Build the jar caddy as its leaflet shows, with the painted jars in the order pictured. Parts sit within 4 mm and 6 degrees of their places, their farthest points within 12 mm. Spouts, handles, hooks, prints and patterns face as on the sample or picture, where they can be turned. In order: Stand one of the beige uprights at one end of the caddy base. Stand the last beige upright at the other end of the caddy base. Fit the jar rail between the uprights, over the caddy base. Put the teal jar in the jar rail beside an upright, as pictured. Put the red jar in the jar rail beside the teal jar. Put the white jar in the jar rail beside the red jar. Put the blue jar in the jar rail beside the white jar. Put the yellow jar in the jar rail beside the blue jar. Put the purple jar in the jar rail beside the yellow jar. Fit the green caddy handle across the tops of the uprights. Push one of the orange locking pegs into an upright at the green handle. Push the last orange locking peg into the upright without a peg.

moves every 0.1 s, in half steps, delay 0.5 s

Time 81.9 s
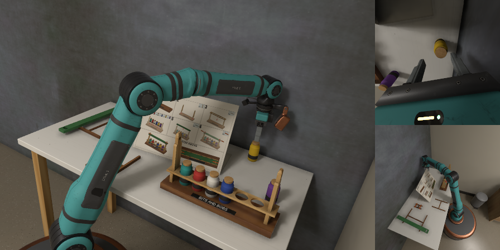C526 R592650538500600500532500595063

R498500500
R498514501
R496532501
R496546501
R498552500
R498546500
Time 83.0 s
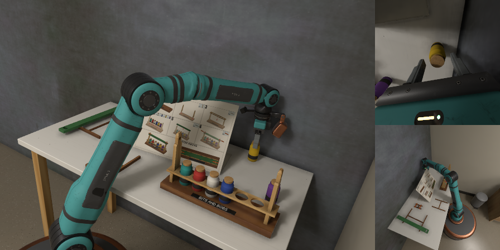C526 R593660540501600500531500595063

R498496500500502500460
R498496500500500500460
R498496500500500500460
R498496500500500500490
R498496500500500500490
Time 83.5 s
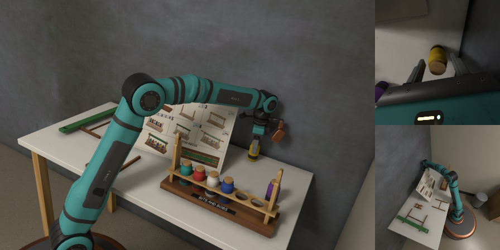C526 R593666540501600500531500595063

R498496500500500498490
hold
hold
R498496500500500500500
hold
hold
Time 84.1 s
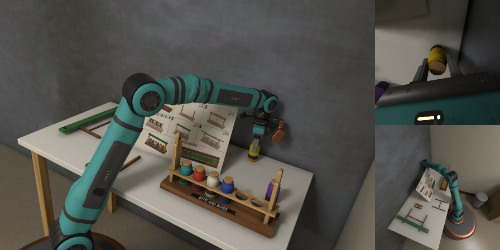C526 R593666540500600500532500595043

hold
R497480497500498500500
R498466493500494500500
R499458477500484500500
R500464459500474502500
R501472443501462502500
R502478433501456502500
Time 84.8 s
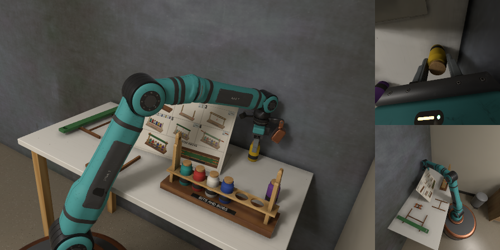C526 R593666540501600500532500595043

R501480428501452502500
R497482427501452502500
R495484427501452502500
R493484428500452502500
R489484427500452502500
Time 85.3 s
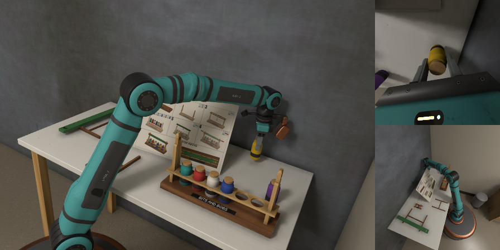C526 R593659532499600501512499599043

R484482428500452500500
R478480427502452500500
R476478428502452500500
R472478427502450500500
R466476428500450498500
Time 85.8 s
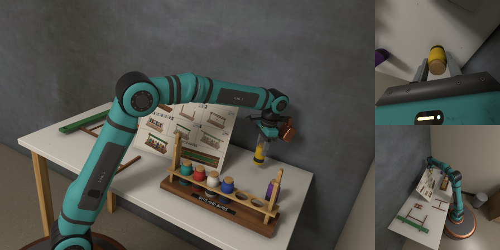C526 R593656517497600501477499597043

R462476427500450498500
R458474428500452498500
R455474430500452498500
R453474429500452498500
R453476429500452498500
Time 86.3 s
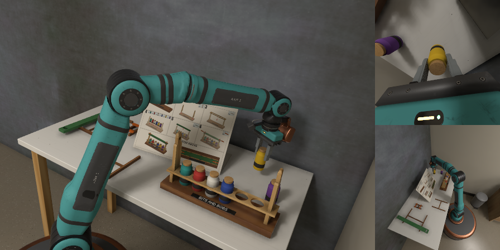C526 R588653502497600501445497583043

R453476429500452498500
R455478430500452498500
R455478430499450498500
R458478428499450498500
R458480428498452500500
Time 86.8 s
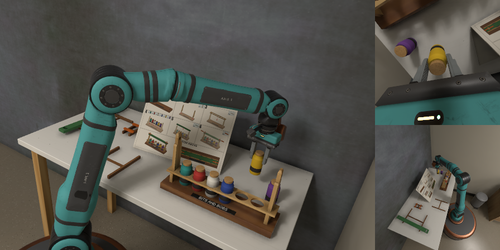C526 R581648488498600501421498561043

R460482429500452500500
R461486429500452500500
R463486430500452500500
R463488430500452500500
R466492434500454500500
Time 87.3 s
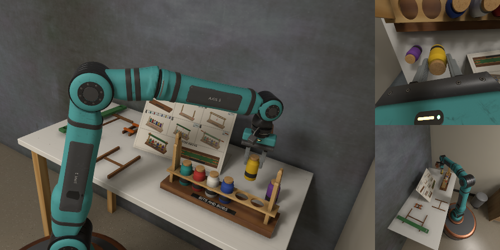C526 R572644473499600501405499530043

R469498439498458500500
R476504453498468500500
R483510467498478500500
R490506481500488500500
hold
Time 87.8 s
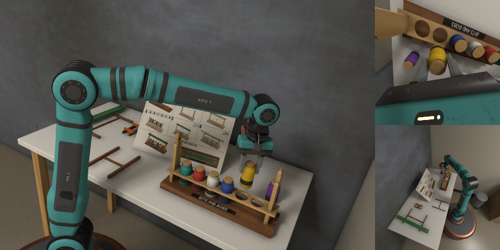C526 R565642458499600501400499495043

hold
hold
hold
R498508501
R498520501499498498500
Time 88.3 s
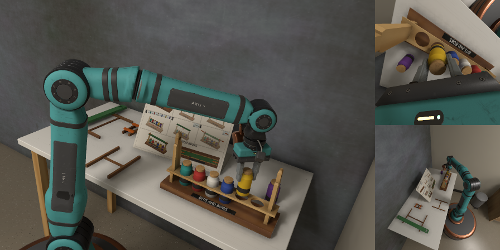C526 R561644450499600500403499476043

R498534500
R498544500
R498554500500500500500
R498558500
R498550500
R496536499
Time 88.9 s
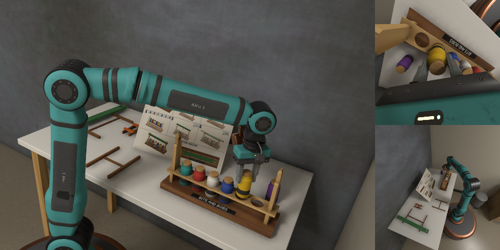C526 R561647450500600500403500475043

R496520499
hold
R498500500
hold
hold
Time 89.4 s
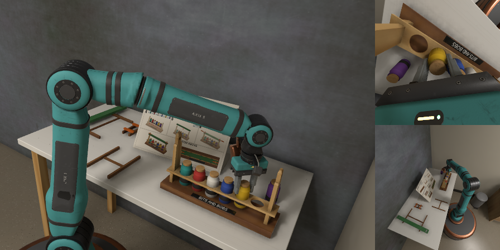C526 R561658450500600500403500475043

R498500500500500500513
hold
hold
hold
R498486500
R498466500
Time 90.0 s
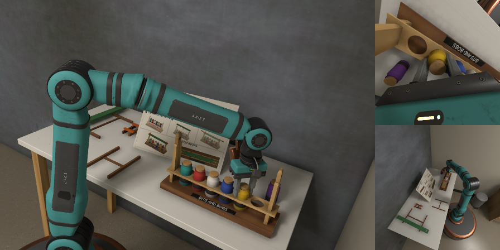C526 R561659450500600500403500475043

R498434500
R500402502
R515392508497496497507
R539400520493492496500
R568428535489488495500
R597460548485484494500
